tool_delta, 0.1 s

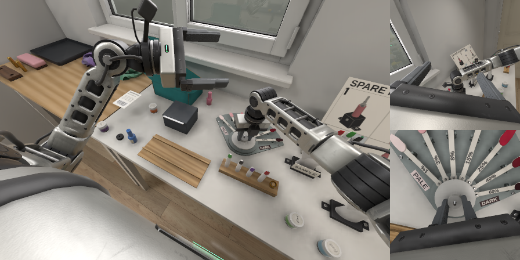R 203 497 369, 0 100 5, 100 0 0, 31. L 50 152 324, 99 7 13, 9 38 -92, 110. Base. Head 26 50. Camera 532, 0 77 64, 100 0 0

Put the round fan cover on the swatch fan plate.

R500500500500500500519 B500500500 E500500
